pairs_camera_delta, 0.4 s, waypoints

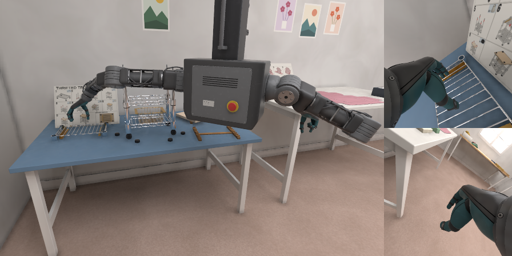R 675 15 1272, -1 94 35, 98 -6 20, 25, tips 15 19 124, 15 75 126, 6 44 74, -10 40 66. L -721 -62 1392, -2 93 36, 96 -9 27, 78, tips 15 0 124, 21 -93 125, 4 -93 125, -12 -94 121. Base. Camera 529, 2 -94 -34

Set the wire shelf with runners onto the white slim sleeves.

R: position x=+0 y=+0 z=+0 grip=-1 thumb thumb_x=+0 thumb_y=+0 thumb_z=+0 index index_x=+0 index_y=+0 index_z=+0 middle middle_x=+0 middle_y=+0 middle_z=-1 ring ring_x=+0 ring_y=+0 ring_z=-1 | L: position x=-4 y=+63 z=+16 thumb thumb_x=+0 thumb_y=+0 thumb_z=+0 middle middle_x=+0 middle_y=+0 middle_z=+0 ring ring_x=+0 ring_y=+0 ring_z=+0 | base forward=+0 left=+0 turn_left=+0.0
